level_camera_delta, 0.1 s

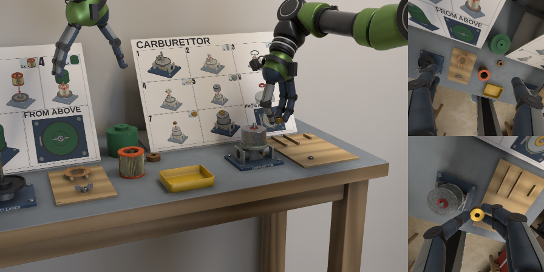R 169 320 1139, 0 100 1, 68 -1 74, 18, tips 0 -18 145, 12 17 147, -12 17 147. L -246 184 1074, -2 100 3, 82 0 57, 126, tips 0 75 145, 12 -74 147, -12 -74 147. Base. Camera 423, 0 31 95, 100 1 0

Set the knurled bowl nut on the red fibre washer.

R457475478499486499485t500506498i500496499m500494498 L500500500 B500500500
